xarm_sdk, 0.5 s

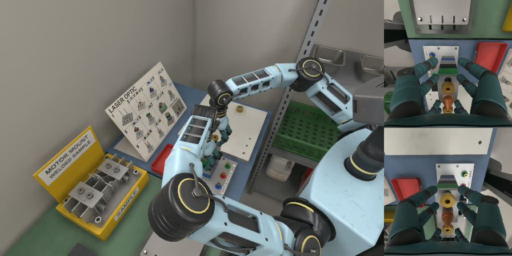R 468 45 170, -1 0 -100, -93 -36 1, 37, tips 19 -27 131, 19 26 131, -19 26 131, -19 -26 131. L 424 162 170, 0 0 -100, 93 36 0, 37, tips 19 27 131, 19 -26 131, -19 -26 131, -19 26 131. Base. Camera 106 496 825, 51 -46 -72, -67 -74 0
right.set_servo_cartesian([468.2, 44.6, 170.2, 179.6, -0.1, -68.6])
right.set_gripper_position(278)
right.move_thumb(18.7, -26.9, 130.8)
right.move_index(18.6, 25.8, 131.2)
right.move_middle(-18.6, 26.0, 131.0)
right.move_ring(-18.6, -26.2, 130.9)
left.set_servo_cartesian([423.6, 161.5, 170.2, -180.0, 0.2, 111.0])
left.set_gripper_position(278)
left.move_thumb(18.7, 26.5, 131.1)
left.move_index(18.6, -26.2, 131.2)
left.move_middle(-18.6, -25.7, 130.8)
left.move_ring(-18.6, 25.7, 131.3)
base.move(0.0, 0.0, 0.0)

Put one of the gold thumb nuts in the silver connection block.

right.set_servo_cartesian([468.9, 28.8, 176.2, 179.5, -0.2, -84.5])
right.set_gripper_position(290)
right.move_thumb(18.7, -27.5, 130.7)
right.move_index(18.6, 26.9, 131.2)
right.move_middle(-18.6, 27.1, 130.9)
right.move_ring(-18.6, -27.4, 130.8)
left.set_servo_cartesian([434.7, 146.3, 176.2, -179.8, 0.3, 95.2])
left.set_gripper_position(289)
left.move_thumb(18.7, 27.1, 131.0)
left.move_index(18.6, -27.3, 131.2)
left.move_middle(-18.6, -26.8, 130.7)
left.move_ring(-18.6, 26.8, 131.2)
base.move(-0.3, 0.1, 0.0)
